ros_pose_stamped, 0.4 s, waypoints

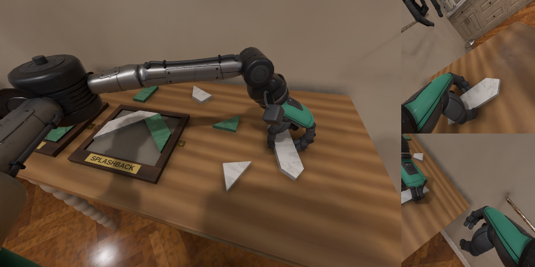R 499 -335 175, 0 0 -100, 94 35 0, 32, tips 15 24 124, 24 70 126, 6 71 126, -10 40 66, -22 39 60. L 491 -76 15, 0 0 -100, -22 98 0, 43, tips 15 -18 124, 23 -76 125, 6 -76 125, -10 -40 61, -21 -39 55. Base. Head 17 34. Camera 179 26 352, 64 24 -73, 29 -96 -6
right_pose: {position: {x: 0.4987, y: -0.3355, z: 0.1752}, orientation: {x: -0.570, y: -0.821, z: -0.002, w: 0.001}}
right_gripper: {position: 0.0316}
right_thumb: {thumb_x: 0.0147, thumb_y: 0.0236, thumb_z: 0.1244}
right_index: {index_x: 0.0236, index_y: 0.0699, index_z: 0.1258}
right_middle: {middle_x: 0.0062, middle_y: 0.0705, middle_z: 0.1257}
right_ring: {ring_x: -0.0100, ring_y: 0.0405, ring_z: 0.0662}
right_little: {little_x: -0.0216, little_y: 0.0388, little_z: 0.0601}
left_pose: {position: {x: 0.4914, y: -0.0762, z: 0.0149}, orientation: {x: -0.109, y: 0.994, z: 0.001, w: 0.001}}
left_gripper: {position: 0.0433}
left_thumb: {thumb_x: 0.0153, thumb_y: -0.0179, thumb_z: 0.1244}
left_index: {index_x: 0.0233, index_y: -0.0763, index_z: 0.1253}
left_middle: {middle_x: 0.0058, middle_y: -0.0761, middle_z: 0.1252}
left_ring: {ring_x: -0.0097, ring_y: -0.0399, ring_z: 0.0615}
left_little: {little_x: -0.0206, little_y: -0.0393, little_z: 0.0555}
base: {forward: 0.0000, left: 0.0000, turn_left: 0.000}
head: {pan: 0.299, tilt: 0.602}

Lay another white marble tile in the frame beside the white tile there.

right_pose: {position: {x: 0.4983, y: -0.3353, z: 0.1752}, orientation: {x: -0.569, y: -0.822, z: -0.001, w: 0.000}}
right_gripper: {position: 0.0319}
right_thumb: {thumb_x: 0.0146, thumb_y: 0.0233, thumb_z: 0.1244}
right_index: {index_x: 0.0235, index_y: 0.0702, index_z: 0.1260}
right_middle: {middle_x: 0.0061, middle_y: 0.0706, middle_z: 0.1257}
right_ring: {ring_x: -0.0100, ring_y: 0.0405, ring_z: 0.0663}
right_little: {little_x: -0.0214, little_y: 0.0388, little_z: 0.0602}
left_pose: {position: {x: 0.4918, y: -0.0763, z: 0.0210}, orientation: {x: -0.105, y: 0.995, z: 0.001, w: 0.001}}
left_gripper: {position: 0.0284}
left_thumb: {thumb_x: 0.0164, thumb_y: -0.0366, thumb_z: 0.1211}
left_index: {index_x: 0.0225, index_y: -0.0668, index_z: 0.1240}
left_middle: {middle_x: 0.0055, middle_y: -0.0657, middle_z: 0.1228}
left_ring: {ring_x: -0.0097, ring_y: -0.0403, ring_z: 0.0577}
left_little: {little_x: -0.0208, little_y: -0.0399, little_z: 0.0529}
base: {forward: -0.0001, left: 0.0002, turn_left: 0.000}
head: {pan: 0.289, tilt: 0.602}
